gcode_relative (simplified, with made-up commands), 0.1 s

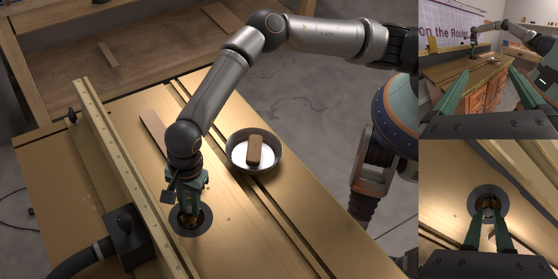R 440 -581 39, 1 0 -100, -19 -98 0, 20. L 436 113 236, -20 -98 -7, -96 18 23, 80. Camera 909 -382 824, -64 -20 -74, -28 96 -2

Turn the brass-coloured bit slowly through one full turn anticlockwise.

T1 G91 G1 X0.0 Y0.0 Z0.0 A0.0 B0.0 C5.7 S15.1
